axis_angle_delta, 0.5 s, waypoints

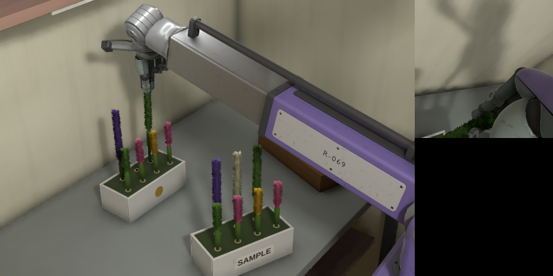R 821 -135 285, 1 -1 -100, 61 -79 1, 8, tips 16 36 121, 24 59 122, 5 58 123, -8 28 64, -17 31 57. Camera -139 899 986, 52 -68 -52, -80 -59 -2

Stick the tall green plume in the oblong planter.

position: 0.0 0.0 0.8; rotation: 0.56 0.82 -0.10 0.1; gripper: 0.0; thumb: 0.1 1.9 -0.8; index: -0.2 -0.8 -0.2; middle: 0.1 -1.1 -0.5; ring: 0.0 0.0 -0.1; little: 0.1 0.0 0.2
